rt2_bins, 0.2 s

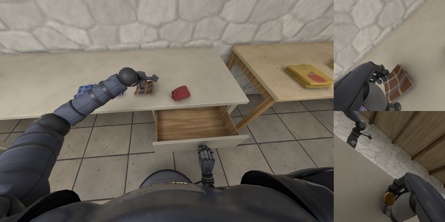R 306 -222 673, 99 0 -15, 15 0 99, 19, tips 16 30 123, 20 66 125, 4 63 124, -13 62 121, -28 64 109. L 630 85 897, 17 -2 -99, -98 9 -17, 60, tips 15 -9 124, 21 -84 125, 4 -84 125, -13 -85 122, -27 -87 109. Base. Head -5 55. Camera 125 -6 1353, 57 -5 -82, -9 -100 0

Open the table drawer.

0 125 128 128 128 128 128 243 128 128 128 128 128 128 128 128 128 128 128 128 128 128 128 128 128 128 128 128 128 95 128 128 128 128 128 128 128 128 128 128 128 128 128 128 128 128 128 128 128 128
